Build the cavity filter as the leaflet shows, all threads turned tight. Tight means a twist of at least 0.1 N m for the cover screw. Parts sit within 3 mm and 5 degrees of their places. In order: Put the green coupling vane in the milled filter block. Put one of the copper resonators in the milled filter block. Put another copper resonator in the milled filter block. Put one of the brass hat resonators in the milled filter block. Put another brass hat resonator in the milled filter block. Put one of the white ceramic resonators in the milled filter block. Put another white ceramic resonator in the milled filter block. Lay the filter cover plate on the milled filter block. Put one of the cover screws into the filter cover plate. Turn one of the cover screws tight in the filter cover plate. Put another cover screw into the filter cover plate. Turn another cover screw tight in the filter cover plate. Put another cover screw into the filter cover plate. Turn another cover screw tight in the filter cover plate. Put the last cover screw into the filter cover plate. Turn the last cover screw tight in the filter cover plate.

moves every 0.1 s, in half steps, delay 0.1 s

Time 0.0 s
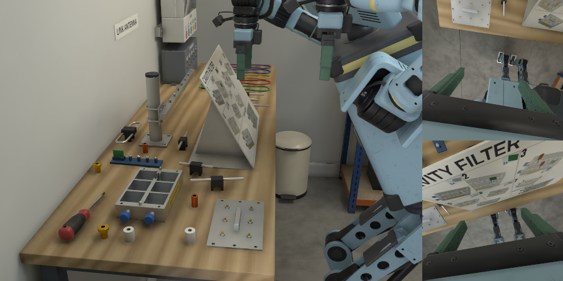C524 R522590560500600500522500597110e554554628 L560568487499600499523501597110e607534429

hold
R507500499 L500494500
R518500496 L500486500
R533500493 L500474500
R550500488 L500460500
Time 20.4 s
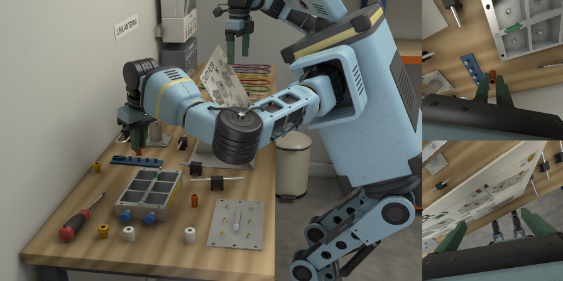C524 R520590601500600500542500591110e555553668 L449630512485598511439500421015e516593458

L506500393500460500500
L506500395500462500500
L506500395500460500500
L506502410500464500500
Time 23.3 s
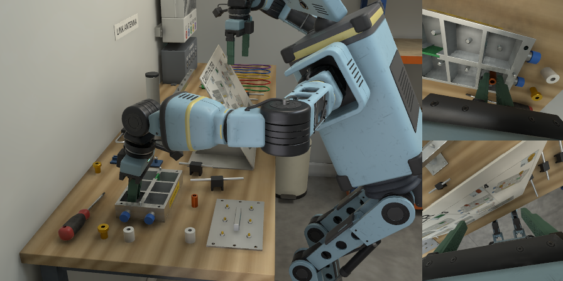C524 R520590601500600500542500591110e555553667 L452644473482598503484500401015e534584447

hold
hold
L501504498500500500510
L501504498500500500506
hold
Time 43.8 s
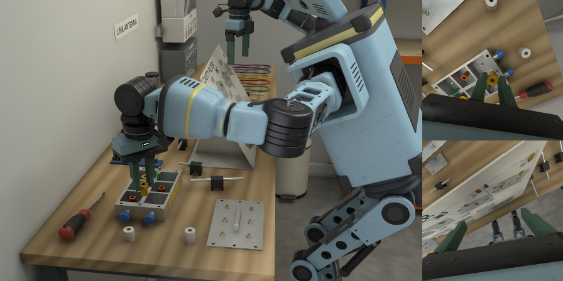C524 R520590601500600500542500591110e555553667 L464631470500600500419500441023e536584446

L518524518
L505518506
L501508502
hold
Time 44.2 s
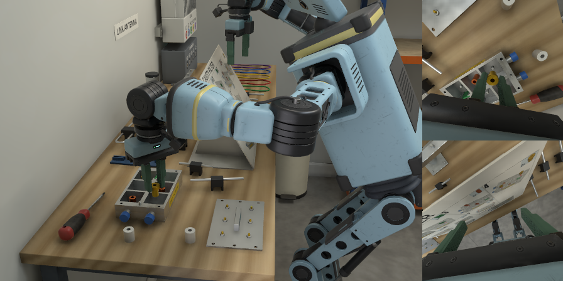C524 R520590600500600500542500591110e555553667 L465634472500600501419501441023e537583445

hold
hold
L498504499
L500510500
L502512501
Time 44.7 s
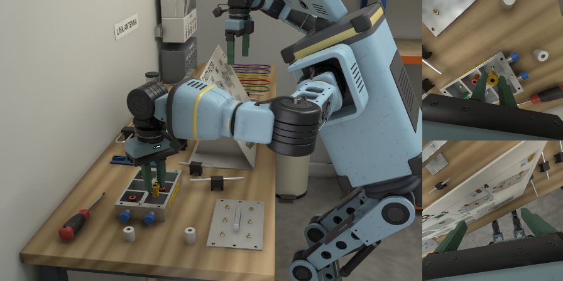C524 R520590601500600500542500591110e555553667 L465635472500600501419501441023e537583445

L502510501
L500510500
L500512500
L500512500498500501500
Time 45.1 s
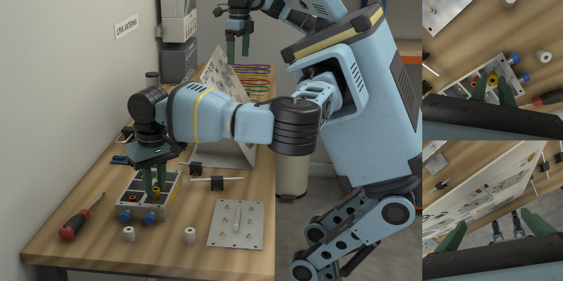C524 R520590601500600500542500591110e555553667 L466637472500600501419501441023e537583445

L500510500
L500510500500500500500
L501510498
L501512498
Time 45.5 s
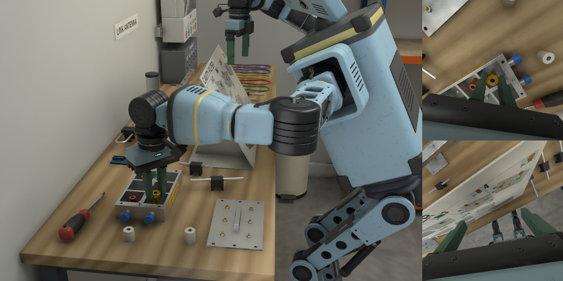C524 R520590601500600500542500591110e555553667 L466640472500600500419500441023e537583445

L500512500
L499510502
L499510502
L500512500
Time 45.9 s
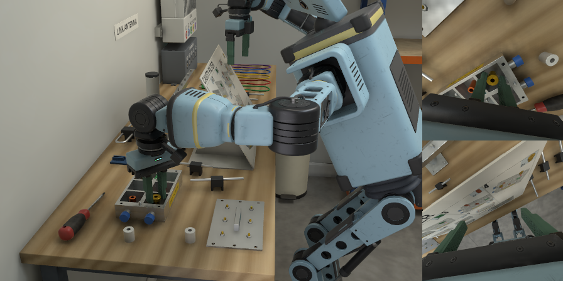C524 R520590601500600500542500591110e555553667 L466642471500600500419500441023e537583445

L500512500
L500508500
hold
hold
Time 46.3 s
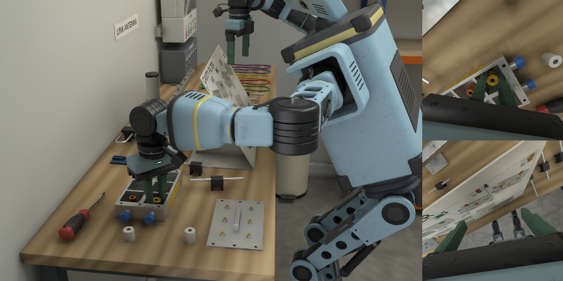C524 R520590601500600500542500591110e555553667 L466644471500600500419500441023e537583445

L500500500
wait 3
L500500500500500500510
L500500500500500500503
hold
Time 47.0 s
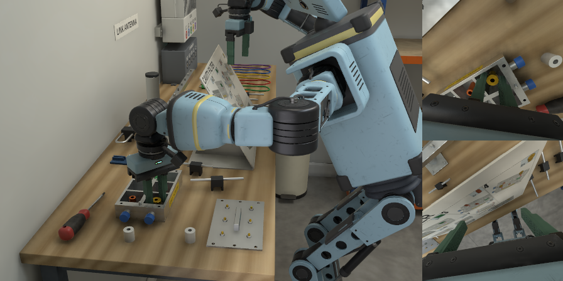C524 R520590601500600500542500591110e555553667 L466644471500600500419500441028e537583445

L500488500
L499474498
L494454486
L486442469
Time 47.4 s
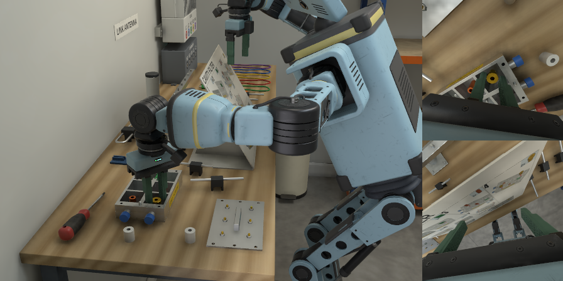C524 R520590601500600500542500591110e555553667 L465640471500600500419500441026e537583445

L475462445
L462494422500500500520
L457510412
L460512417
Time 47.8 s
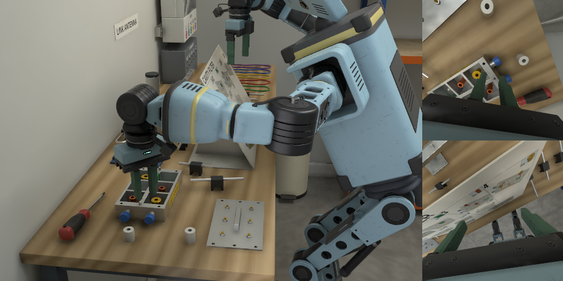C524 R520590601500600500542500591110e555553667 L459634457500600500419500441039e534584447

L471510437
L481506457
L492502479
hold
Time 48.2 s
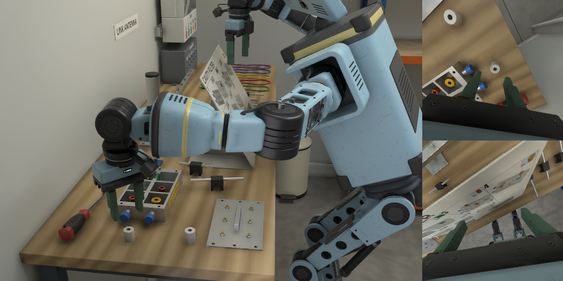C524 R520590601500600500542500591110e555553668 L454635445500600500419500441046e530587449

hold
hold
L501514498
L503528497
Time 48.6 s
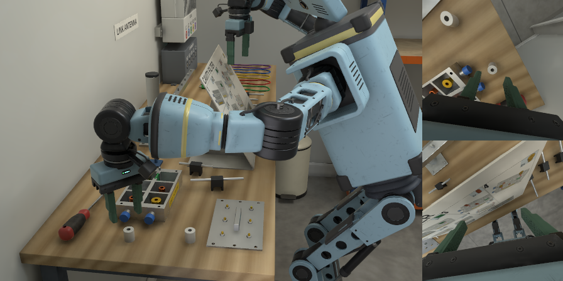C524 R520590601500600500542500591110e555553667 L453636445500600500419500441046e530587449

L503534497
L502534499
L502530501
L500524500
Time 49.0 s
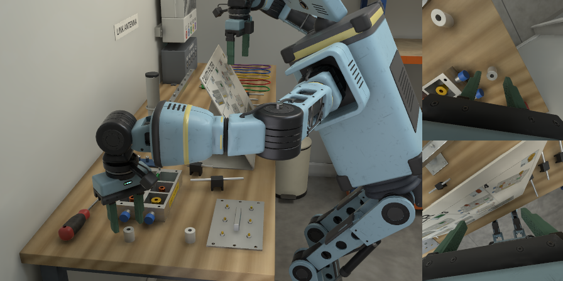C524 R520590601500600500542500591110e555553667 L454643444500600500419500441046e531587448

L500514500
hold
hold
L500498500500500500460
L500498500500500500460
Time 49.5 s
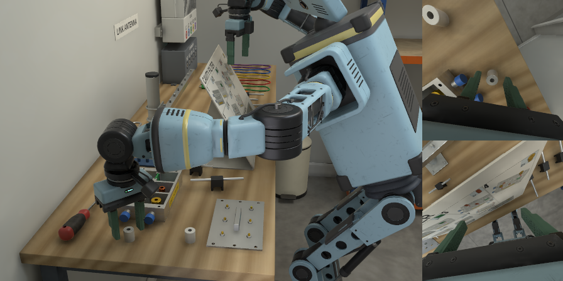C524 R520590601500600500542500591110e555553667 L454645444500600500419500441046e531587448

L500500500500500500460
L500500500500500500470
hold
hold
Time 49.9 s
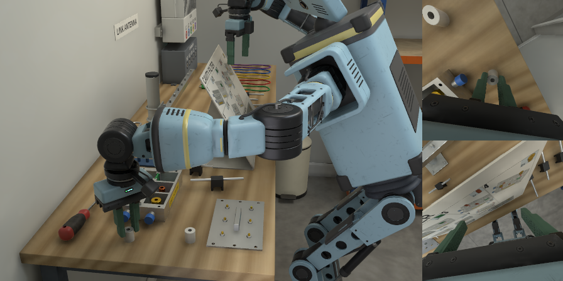C524 R520590601500600500542500591110e555553667 L454645444500600500419500441021e531587448

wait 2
L500486500
L499470502
L500446508
L500432523
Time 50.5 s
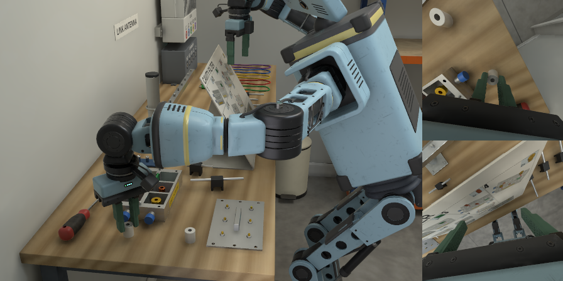C524 R520590600500600500542500591110e555553667 L454639445500600500419500441021e531586448

L499444552
L500470579
L498488593
L498496598
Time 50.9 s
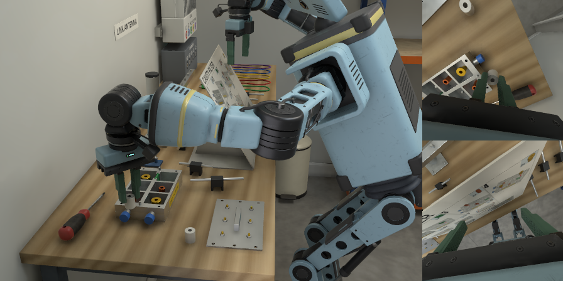C524 R520590601500600500542500591110e555553667 L454631461500600499419500441021e529587449

L499500596
L500502594
L500502585
L499506573
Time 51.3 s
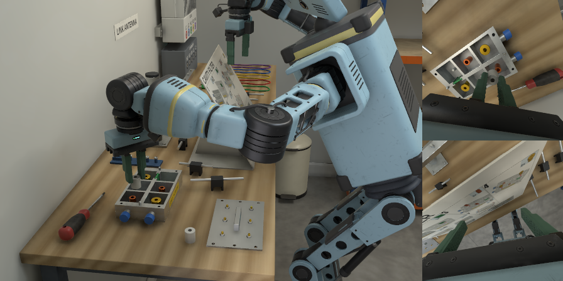C524 R520590601500600500542500591110e555553667 L453631481500600500419500441021e523590452

L499516546
L498524520
L501518504
hold
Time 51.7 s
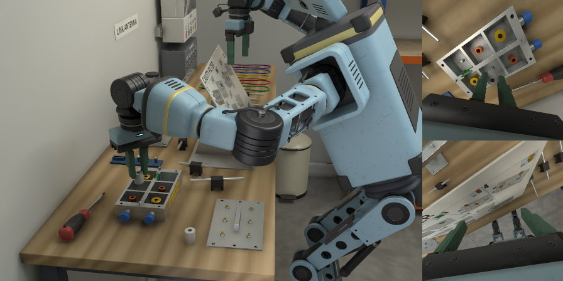C524 R520590600500600500542500591110e555553667 L453635487500600500419500441021e521592454

hold
hold
L498502499
L498506499
L500510500
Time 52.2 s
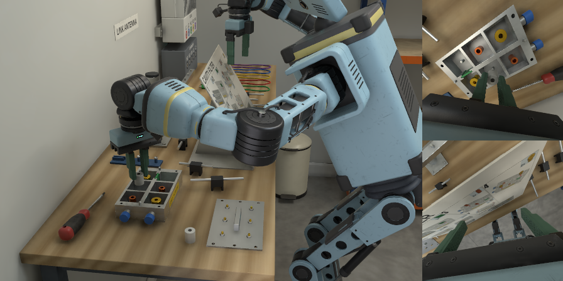C524 R520590601500600500542500591110e555553667 L453635487500600500419500441021e521592454

L500512500
L500512500
L498510499
L501510498
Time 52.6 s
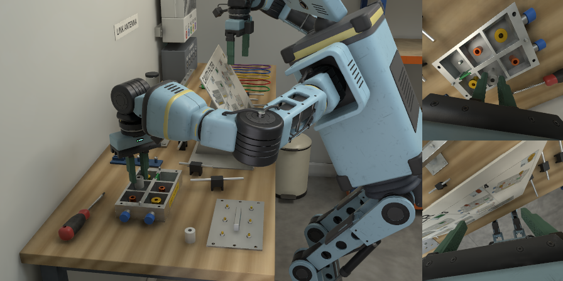C524 R520590601500600500542500591110e555553667 L453638487500600500419500441021e521592454

L500512500
L500512500
L500510500
L500510500
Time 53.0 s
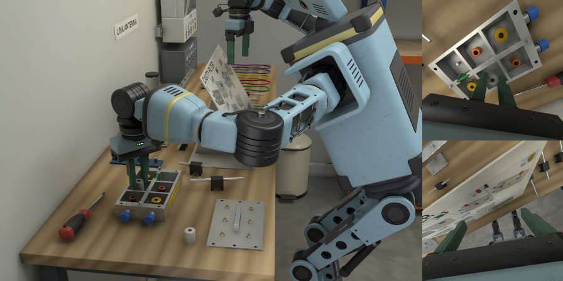C524 R520590601500600500542500591110e555553667 L453640487500600500419500441021e522592453

L500512500
L500512500
L500510500
L500510500
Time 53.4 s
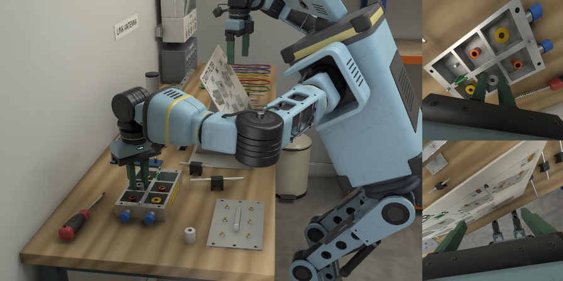C524 R520590601500600500542500591110e555553667 L453643487500600500419500441021e522593453

L500510500
hold
hold
L500502500500500500510
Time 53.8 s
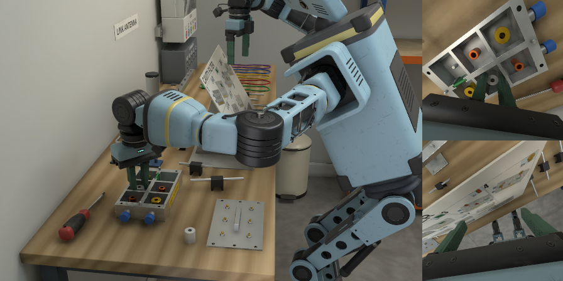C524 R520590601500600500542500591110e555553667 L453644487500600500419500441021e522593453

L500502500500500500504
L500498500
L500482500
L503462497
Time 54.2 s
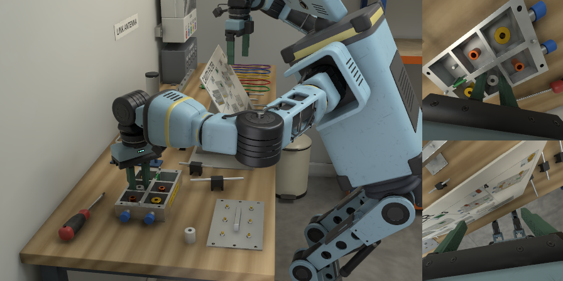C524 R520590601500600500542500591110e555553667 L453644487500600500419500441025e522593453

L513444483
L528442462
L545468440
L560496424501500498521
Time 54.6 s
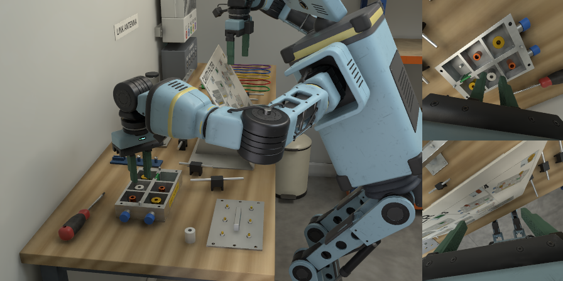C524 R520590601500600500542500591110e555553667 L457633481499600500419499441025e529586449

L566508417
L564508417e585448475
L564508419e580458482
L564508419e579462488
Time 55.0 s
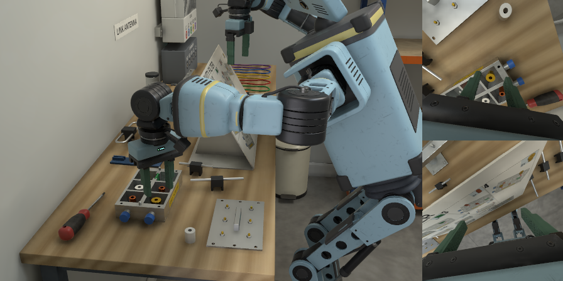C524 R520590601500600500542500591110e555553668 L471634463500600500419500441046e547575443

L561506420e573468492
L555506427
L541506447500500500500
L524502469
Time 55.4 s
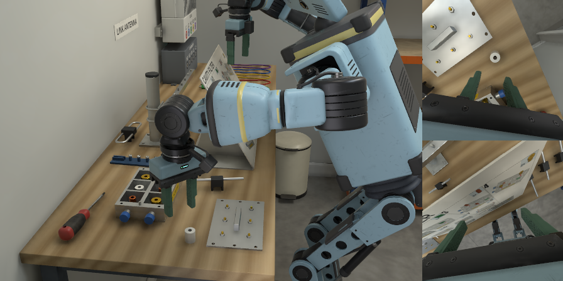C524 R520590600500600500542500591110e555553668 L484635447500600500419500441046e561569442

L510500486
hold
hold
L501514498
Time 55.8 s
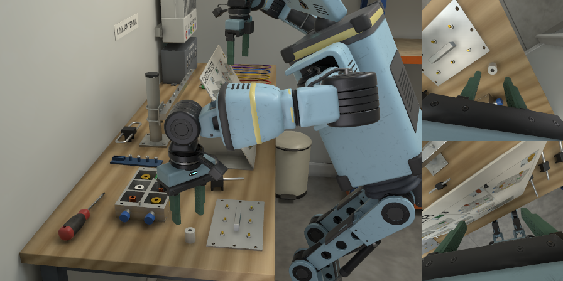C524 R520590601500600500542500591110e555553668 L487635444500600500419500441046e562569442

L502526499
L502532499
L502532499
L502530499
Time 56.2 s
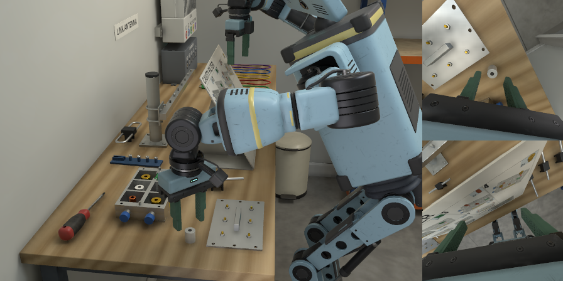C524 R520590601500600500542500591110e555553667 L487641443500600500419500441046e561569442

L500524500
hold
L500504500500498500500
L500500500500498500460
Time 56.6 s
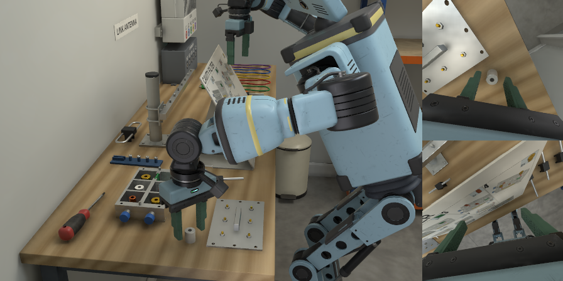C524 R520590601500600500542500591110e555553667 L487645443500600500419500441046e561570442

L500500500500500500460
L500500500500500500460
L500500500500500500471
hold
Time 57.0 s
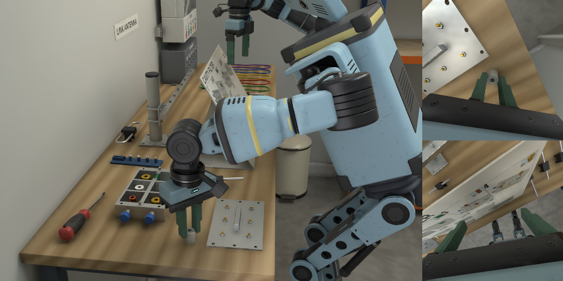C524 R520590601500600500542500591110e555553667 L487645443500600500420500441022e561570442

hold
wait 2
L500486500e509504498
L499468502
L497442512
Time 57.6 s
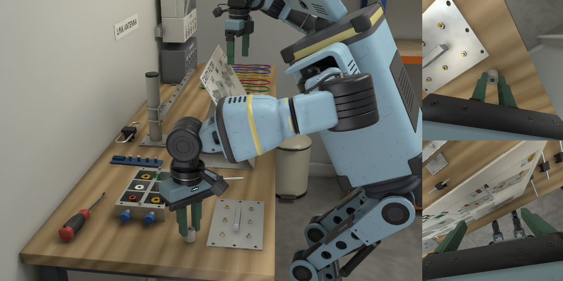C524 R520590600500600500542500591110e555553667 L487642444500600500419500441022e562570442

L494430527
L484448556
L474476582
L468492595
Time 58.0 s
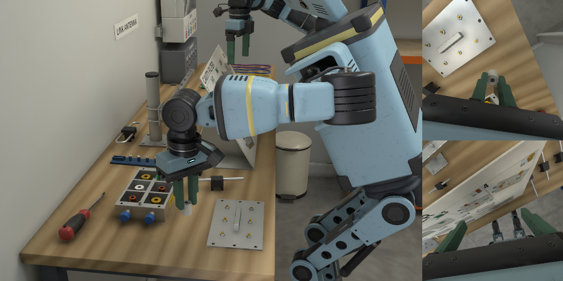C524 R520590601500600500542500591110e555553667 L483631458500600500420500441022e558568442

L470498595e449524502
L470500595e443532504
L469498597e435536508
L469500597
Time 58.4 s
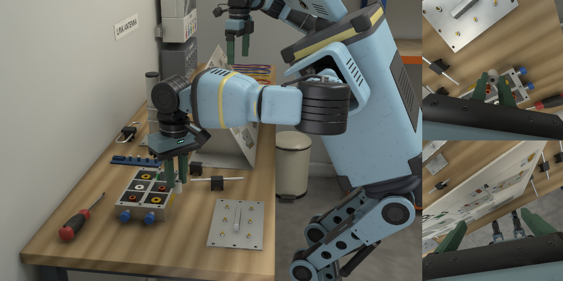C524 R520590600500600500542500591110e555553667 L477631476500600500420500441022e546575444

L470500595500502500500
L471502585
L477506572500500500500
L486516546
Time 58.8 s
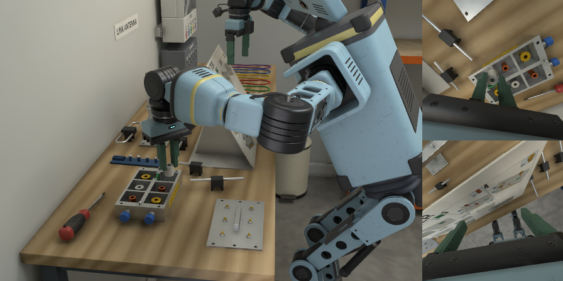C524 R520590601500600500542500591110e555553667 L470631495500600500419500441022e530585448

L494524521
L498516506
L500504500
L500500500
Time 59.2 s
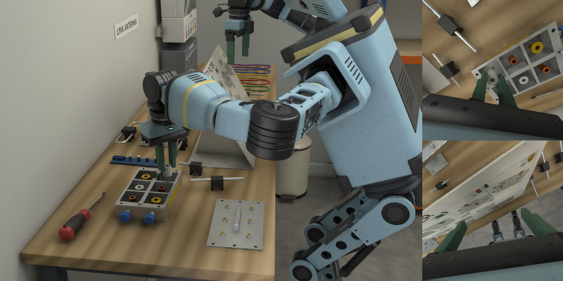C524 R520590601500600500542500591110e555553667 L470635498500600500419500441022e528587449

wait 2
L500504500
L498510499
L498512501
L498510501
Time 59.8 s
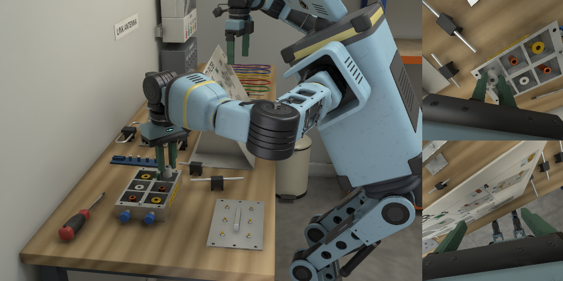C524 R520590601500600500542500591110e555553667 L469636498500600500419500441022e528587450

L500510500
L500512500
L500512500
L499510502
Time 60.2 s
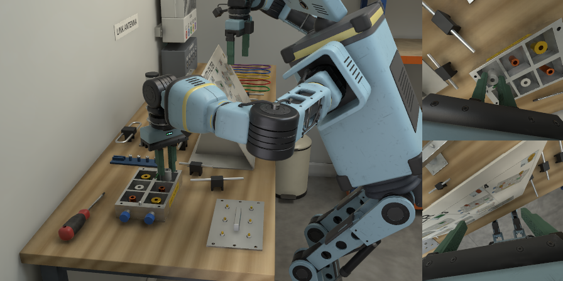C524 R520590601500600500542500591110e555553667 L469639498500600500419500441022e528587450

L500510500
L500512500
L500512500
L500510500
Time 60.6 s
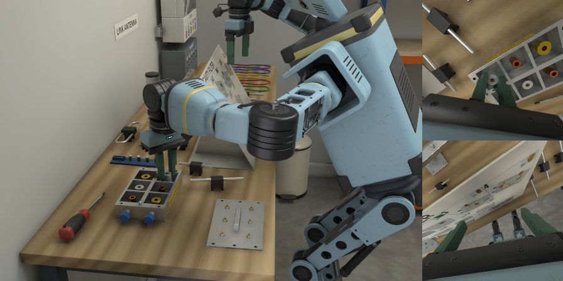C524 R520590601500600500542500591110e555553667 L469641498500600500419500441022e528587450

L498512499
L498512499
L498512499
L498508499
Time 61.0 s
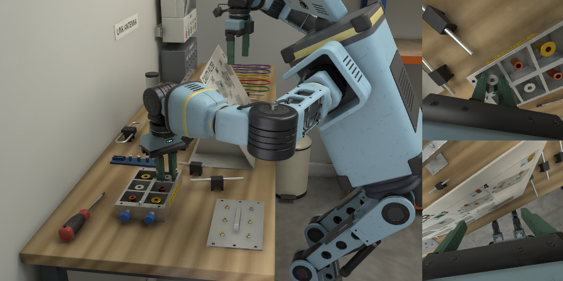C524 R520590601500600500542500591110e555553667 L469644498500600500419500441022e528588450

L498504499
hold
hold
L498500499
hold
hold
hold
L500500500
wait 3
L500500500500500500510
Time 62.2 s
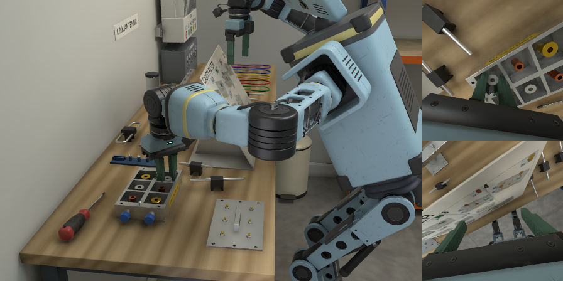C524 R520590601500600500542500591110e555553667 L469644498500600500419500441022e528587449

L500500500500500500503
L498498499
L498488499
L501474498
